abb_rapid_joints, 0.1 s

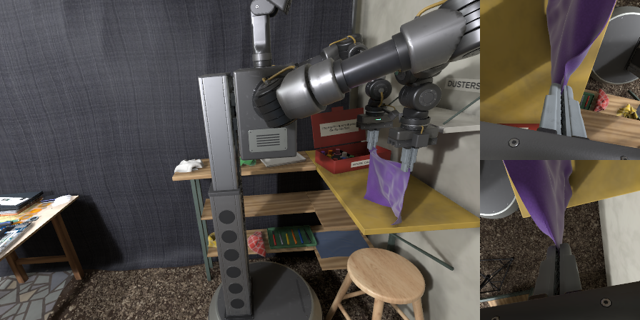R joints 115 30 -115 122 -68 12 88, 452 -209 223, 0 0 -100, 100 2 0, 3. L joints 110 0 -105 104 -71 16 105, 446 0 223, 0 0 -100, -100 -3 0, 2. Torso joints 745. Base. Camera -5 -902 548, -5 93 -36, 100 2 -8
T_ROB_R: MoveAbsJ [115.1,30.1,-114.9,122.1,-68.5,12.0,88.3], vmax, fine, tool0;
T_ROB_R: g_MoveTo 2.5;
T_ROB_L: MoveAbsJ [109.7,-0.1,-104.7,103.7,-71.3,15.7,105.3], vmax, fine, tool0;
T_ROB_L: g_MoveTo 2.0;
Set_torso [745.1];
Set_base [0.0,0.0,0.0];

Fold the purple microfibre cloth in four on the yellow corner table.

T_ROB_R: MoveAbsJ [116.3,30.3,-114.4,122.6,-68.9,13.2,88.5], vmax, fine, tool0;
T_ROB_R: g_MoveTo 2.1;
T_ROB_L: MoveAbsJ [111.6,-0.1,-105.4,104.2,-70.0,17.3,106.0], vmax, fine, tool0;
T_ROB_L: g_MoveTo 3.1;
Set_torso [746.7];
Set_base [0.2,0.0,0.0];
